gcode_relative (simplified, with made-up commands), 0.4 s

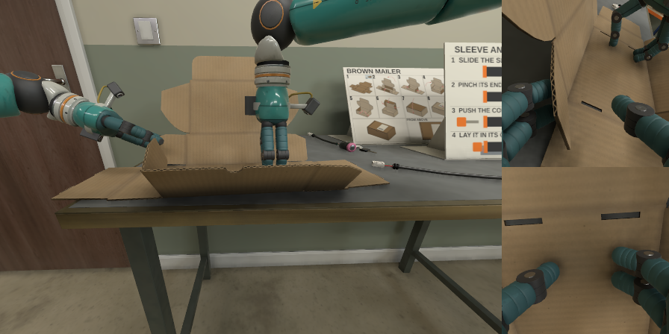R 513 -64 820, 0 0 -100, -100 -2 0, 44, tips 0 -31 146, 12 30 147, -12 30 147. L 579 165 861, 3 -91 -41, -91 -19 36, 45, tips 0 31 145, 12 -32 147, -12 -31 147. Base. Head -4 20. Camera 186 -6 942, 94 -6 -34, -7 -100 0

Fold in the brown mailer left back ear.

T1 G91 G1 X0.0 Y0.0 Z0.0 A0.0 B0.0 C0.0 S50.1
T2 G91 G1 X-29.5 Y-48.7 Z11.0 A5.7 B-4.2 C3.2 S43.8
T2 M100 (index) 0.0 1.0 -0.8
